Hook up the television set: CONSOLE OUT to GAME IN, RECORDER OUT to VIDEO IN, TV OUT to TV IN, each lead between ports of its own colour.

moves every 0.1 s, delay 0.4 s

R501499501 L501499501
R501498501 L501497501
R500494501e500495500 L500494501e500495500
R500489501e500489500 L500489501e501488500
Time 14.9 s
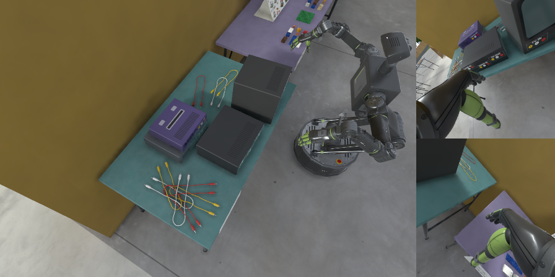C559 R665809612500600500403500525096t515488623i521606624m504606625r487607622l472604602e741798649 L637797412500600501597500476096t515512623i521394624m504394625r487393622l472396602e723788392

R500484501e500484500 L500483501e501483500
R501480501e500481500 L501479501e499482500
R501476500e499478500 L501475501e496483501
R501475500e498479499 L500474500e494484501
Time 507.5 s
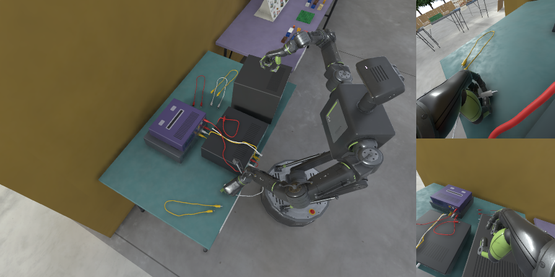C559 R580747497479590463414500550011t517529606i517566608m506544574r490540566l479539559e666737546 L525853368482596521576500565005t517468605i520440607m506455563r490457556l478458551e595762328

Lr500499503l500500503
Lm500500503r500500502l500500502
L501500499r500500502
Lm500500501
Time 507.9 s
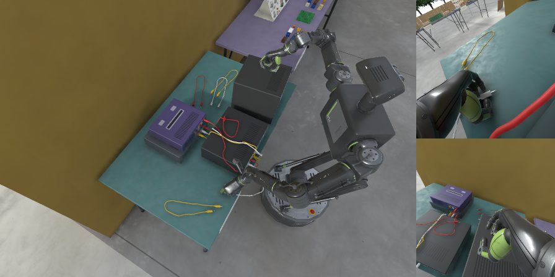C559 R580747497479590463414500550011t517529606i517566608m506544574r490540566l479539559e666737546 L525853368482596521576500565011t517471606i518435608m506456570r490459562l479460556e595762328

Lr500501501l501500501
L501499499r500501501
L501496499l500500501
L501491499
L500485500
L501483500
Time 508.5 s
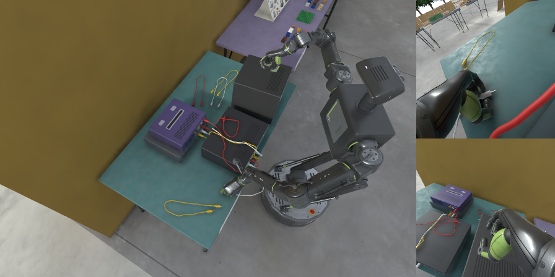C559 R580747497479590463414500550011t517529606i517566608m506544574r490540566l479539559e666737546 L525853368482596521576500565011t518471606i518435607m506456574r490459565l479461559e595762328

L501489499e498492499
L501496499
hold
hold
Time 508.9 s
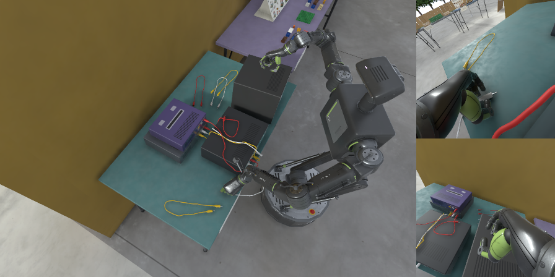C559 R580747497479590463414500550011t517529606i517566608m506544574r490540566l479539559e666737546 L525848368482596521576500565011t518472606i518435607m506456574r490460566l478461560e595759326

L501504498500502500500
L502509497500503500500
L502511497
L502509499
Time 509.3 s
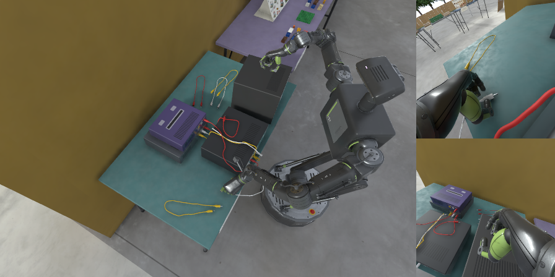C559 R580747497479590463414500550011t517529606i517566608m506544574r490540566l479539559e666736546 L525847368482596521576500565011t518472606i518435607m506456574r490460566l478461560e594758326

L501506500
L501504499
L501502500
hold
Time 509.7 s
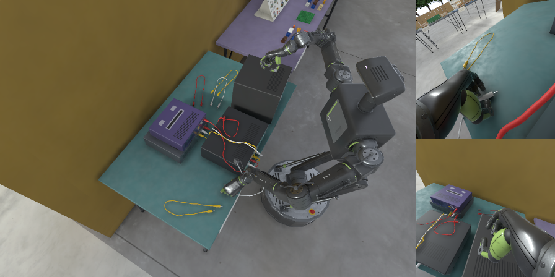C559 R580747497479590463414500550011t517529606i517566608m506544574r490540566l479539559e666736546 L525852368483596522578500563011t518472606i518435607m506456574r490460566l478461560e595761326

hold
hold
Lt500495500i500505500
hold
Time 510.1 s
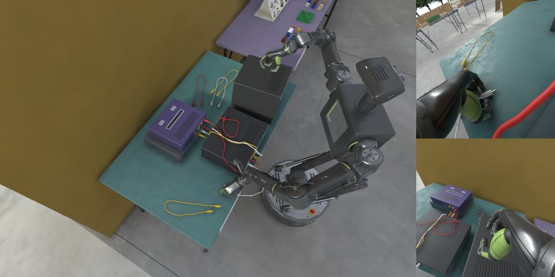C559 R580747497479590463414500550011t517529606i517566608m506544574r490540566l479539559e666736546 L525853368483596522578500563011t518471606i518435607m506456574r490460566l478461560e595762327

Li501505500
Li501505500
Lt500499500i501505500
Lt500502500i499500500
Lt501495497i501505497m500500499r500500499l501500499
Lt501488493i502511493m500500497r500500497l501500497
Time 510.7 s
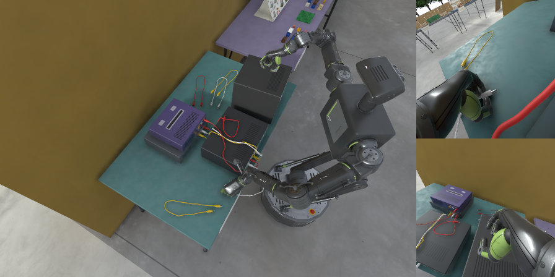C559 R580747497479590463414500550011t517529606i517566608m506544574r490540566l479539559e666736546 L525853368483596522578500563004t518467606i518440608m506456574r490460566l478461560e595762327

Lt502483491i503515490
Lt502485492m500500497r500500497l501500497
Lt502484492i503516491m500500497r500500497l501500498
Lm500500497l500500498
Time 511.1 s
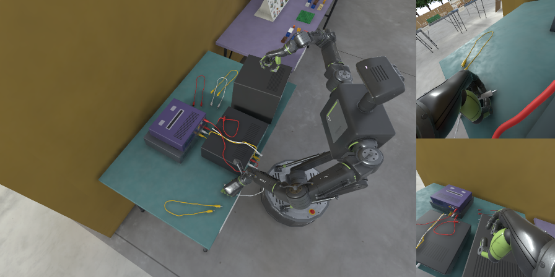C559 R580747497479590463414500550011t517529606i517566608m506544574r490540566l479539559e666736546 L525853368483596522578500563003t518467606i518442608m506456574r490460566l479461560e595762327

Lt501486493i502515492m500500497r500500497l500500498
L501500499t501489494i502511494m500500497l500500498
Lm500500497r500499497l500499498
Lm500500497l500499498
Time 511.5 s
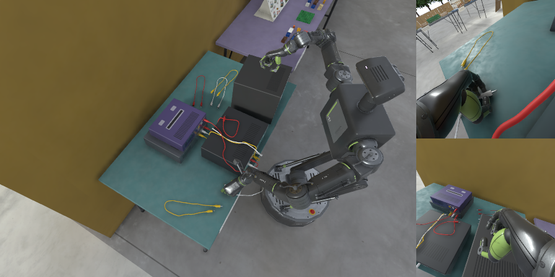C559 R580747497479590463414500550011t517529606i517566608m506544574r490540566l479539559e666736546 L525853368483596522578500563000t518465605i519444607m507456569r490460561l479461556e595762327

L501501499t502490495i497509494m500500497r500499498l500499498
Lt502493497i495507496m500499498r500499498
L501499499t503492496l500499499
L501497499t503490495i499510495r499498499
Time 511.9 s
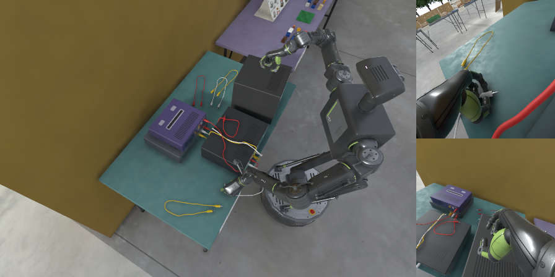C559 R580747497479590463414500550011t517529606i517566608m506544574r490540566l479539559e666736546 L525853368483596522578500563000t517465606i525444607m507456565r490460558l479460553e595762327

L501493499t503488494i502511494
L500489500i502511493
L501490500t502487494i503513493
hold
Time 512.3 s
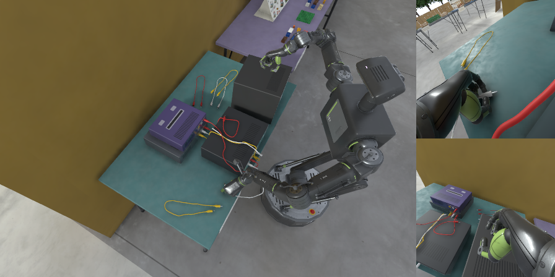C559 R580747497478590463414500550011t517529606i517566608m506544574r490540566l479539559e666736546 L525853368483596522578500563001t517465606i519443608m507455563r490459556l478459551e595762327

L501498499
hold
hold
hold
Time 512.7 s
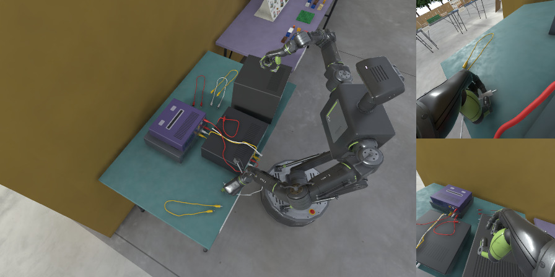C559 R580747497479590463414500550011t517529606i517566608m506544574r490540566l479539559e666736546 L525850368483596522578500563001t519465606i518444608m507455563r490457556l478459551e595760325

hold
L504486499e498490497
L507472498e499479490
L509460497t501486493i503513492
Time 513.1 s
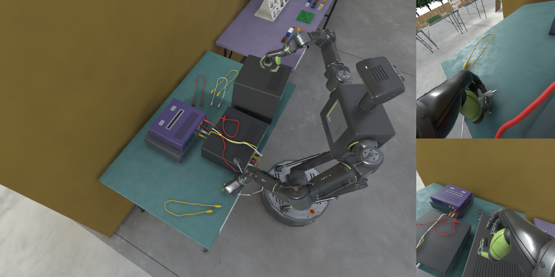C559 R580747497479590463414500550011t517529606i517566608m506544574r490540566l479539559e666736546 L525850368483596522578500563001t519465606i518444608m507455563r490457556l478459551e595760325

L512454497500500499500t501484491i503515490
L513450499500500498500t502483490i504516489e504469485
L514450500499500498500t503482490i504517488e504469488
L514451501499500498500e506472487
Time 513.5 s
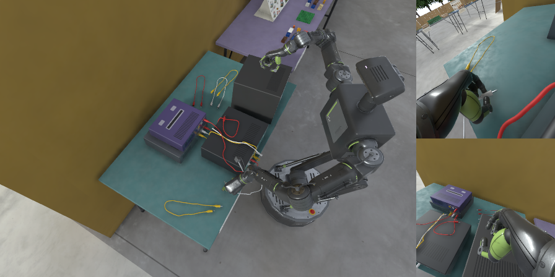C559 R580747497479590463414500550011t517529606i517566608m506544574r490540566l479539559e666736546 L527844368482596522578500563001t519465606i518444608m507455563r490457556l478459551e595755323

L515451503500500497500e507471490
L515450504500500497500
L516451505499500496500
L517451507499500496500
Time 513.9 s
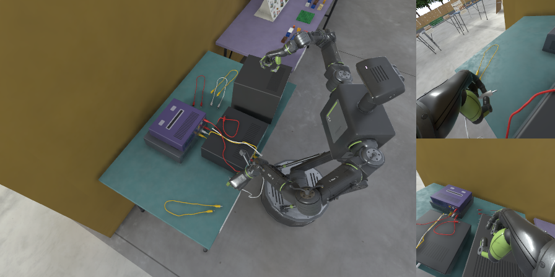C559 R580747497479590463414500550011t517529606i517566608m506544574r490540566l479539559e666737546 L532823367484596521577499563000t518465606i519444608m507455563r490457556l478459551e597742315

L519452509500500496500e505473500
L521455512500500495500e504473502
L523457514500500495500e503476505
L526461518501500495500e502478507
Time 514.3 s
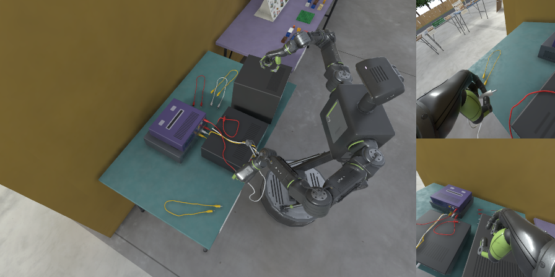C559 R580747497479590463414500550011t517529606i517566608m506544574r490540566l479539559e666737546 L538802369487597520577497564000t518465606i519444608m507455563r490457556l478459551e600731311

L529463521501501496500
L531466523502501496500
L532470524502500495500
L530476523502500496500
